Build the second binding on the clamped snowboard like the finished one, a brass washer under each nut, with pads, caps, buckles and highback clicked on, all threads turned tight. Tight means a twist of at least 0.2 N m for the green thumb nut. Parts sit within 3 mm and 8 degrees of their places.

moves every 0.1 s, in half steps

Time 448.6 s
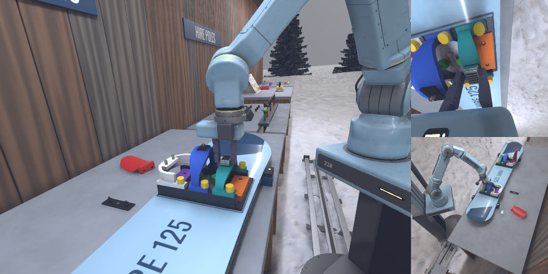C517 R511553365500600501593500463028e572447365

R502494499
R503480498
R502480499
hold
hold
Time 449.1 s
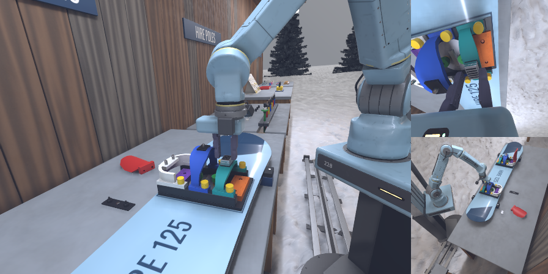C517 R511550364500600501593500462028e574446366

hold
R501472502
R498446505499500498504
R488436523
R472448544500498500500e503488521
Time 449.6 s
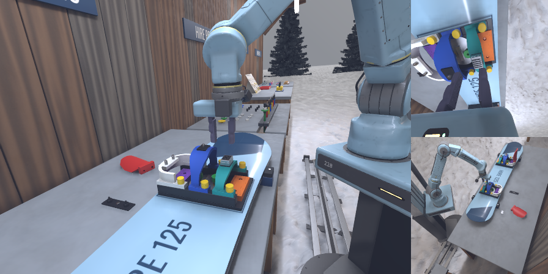C517 R510539368501600501593500463032e577442369

R457478566500494500500
R450508579500492500500
R446524588500492500500
R446526588500492500500
R448526587500492500500
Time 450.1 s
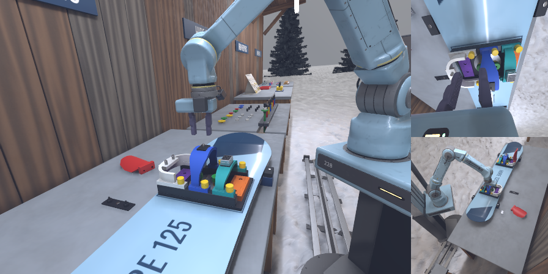C517 R496542390501600501595499470032e566446378

R446526588499492503500
R448524587499494503500e448536541
R446522588500494500500
R445524586500492500500
R446526588500492500500
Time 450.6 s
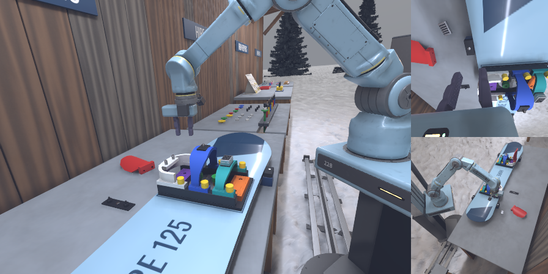C517 R481549414501600500597499477032e551457391

R448530587500492500500
R450536579499494503500
R462548563499496503500
R473560545500496500500
R485566522e472548511
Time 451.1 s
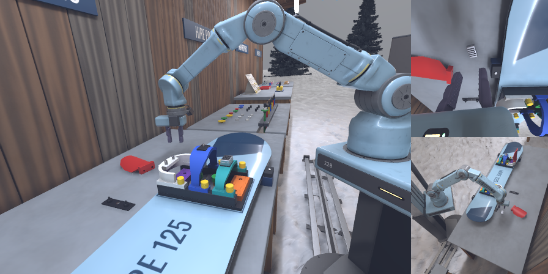C517 R471562431501600500598499482032e540471405

R493568508
R498564501
R498554501
R500532500
hold
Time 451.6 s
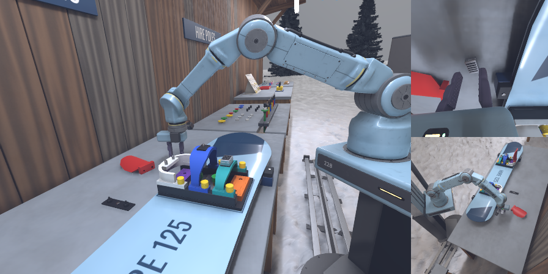C517 R471575432501600500598499482032e535480406

hold
hold
hold
hold
R499518498501498502500
R497534499503496501500
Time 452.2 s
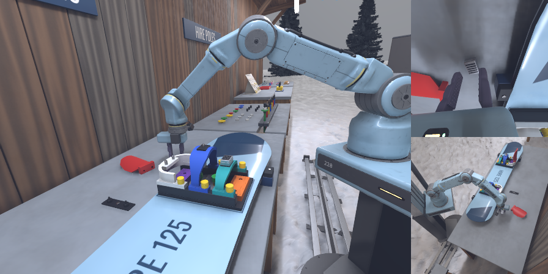C517 R471577432500600501598500483032e535480406

R496536500
R496524500
R498512501
hold
hold
R500500500500500500481
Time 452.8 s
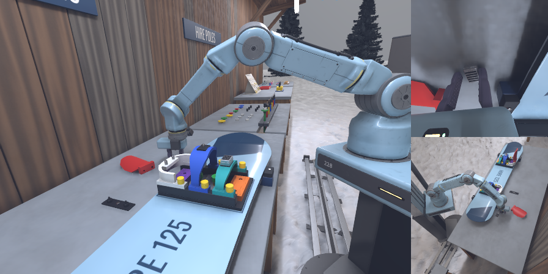C517 R470582432500600501599500483032e533484406

hold
hold
hold
hold
hold
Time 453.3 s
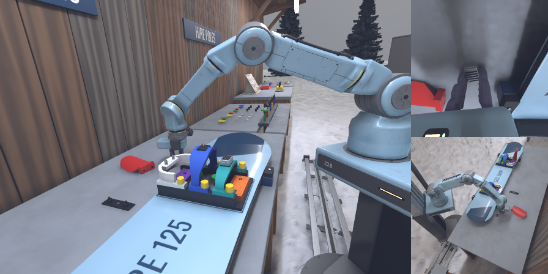C517 R470582432500600501599500483021e533484406

hold
hold
R501470497
R505438493
R512418477500502500500
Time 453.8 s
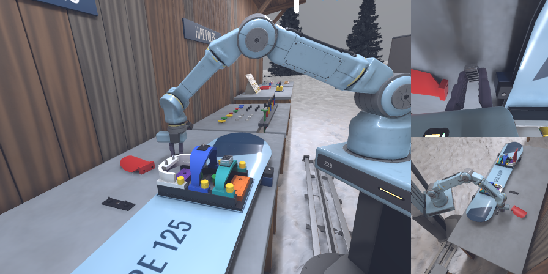C517 R471573430500600501599500483021e535480406

R520420459500504500500e533440461
R527426439500506500500
R534434423500508500500
R538440416500508500500
R540442413500508500500
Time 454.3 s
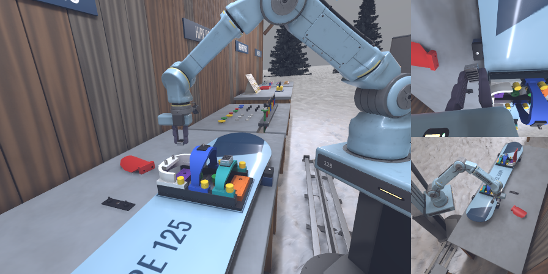C517 R479554411499600501597501477021e546463393

R539444415500508500500
R539444415499508498500e553456447
R539442415499510498500
R540442413500510500500
R538442414500508500500
